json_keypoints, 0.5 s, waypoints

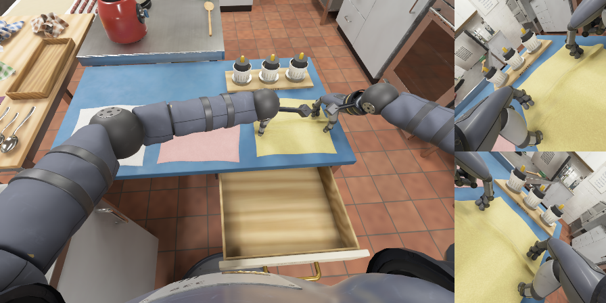R 558 -359 875, 1 0 -100, 99 17 1, 54, tips 15 12 124, 24 81 126, 7 81 125, -10 40 66, -21 39 60. L 561 -157 875, 1 0 -100, -98 22 -1, 52, tips 15 -12 125, 24 -79 126, 7 -78 125, -10 -40 66, -21 -39 60. Base. Head -5 58. Camera 117 -6 1430, 53 -5 -85, -9 -100 0
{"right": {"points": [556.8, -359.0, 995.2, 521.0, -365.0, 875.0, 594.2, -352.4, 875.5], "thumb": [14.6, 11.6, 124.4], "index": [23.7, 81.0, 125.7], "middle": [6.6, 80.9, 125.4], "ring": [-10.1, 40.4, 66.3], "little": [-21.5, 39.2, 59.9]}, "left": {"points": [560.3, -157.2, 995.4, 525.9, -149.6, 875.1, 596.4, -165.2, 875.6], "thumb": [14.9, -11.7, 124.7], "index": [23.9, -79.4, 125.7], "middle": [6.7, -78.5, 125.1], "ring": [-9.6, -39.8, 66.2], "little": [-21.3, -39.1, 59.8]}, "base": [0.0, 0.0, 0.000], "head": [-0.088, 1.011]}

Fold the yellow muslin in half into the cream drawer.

{"right": {"points": [557.9, -359.4, 993.9, 544.3, -361.5, 873.7, 573.5, -356.5, 874.0], "thumb": [15.9, 38.2, 120.9], "index": [22.4, 63.6, 123.4], "middle": [6.0, 63.5, 122.3], "ring": [-10.0, 40.3, 60.8], "little": [-20.4, 40.2, 55.1]}, "left": {"points": [561.5, -157.4, 994.1, 535.7, -151.7, 873.8, 589.6, -163.6, 874.3], "thumb": [14.9, -15.1, 124.7], "index": [23.9, -77.1, 125.7], "middle": [6.7, -76.4, 125.1], "ring": [-9.6, -39.8, 66.3], "little": [-21.1, -38.9, 59.8]}, "base": [-0.1, 0.0, 0.000]}
